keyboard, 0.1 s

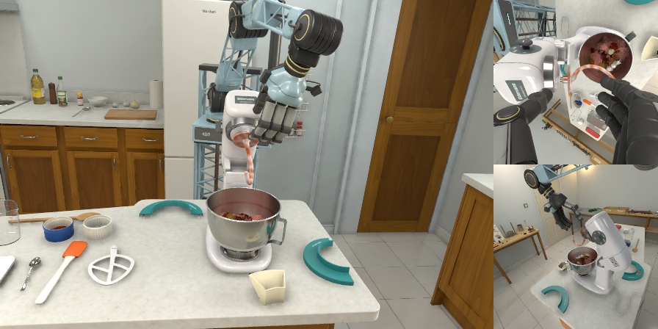R 54 229 947, -36 83 42, 15 49 -86, 84, tips 0 -55 176, 30 52 178, 0 52 178, -30 53 178. Camera 675, 2 35 94, 100 -6 0

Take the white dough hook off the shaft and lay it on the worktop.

> a1 f2 w2 x19 thumb 0 3 0 index 0 -3 0 middle 0 -3 0 ring 0 -3 0
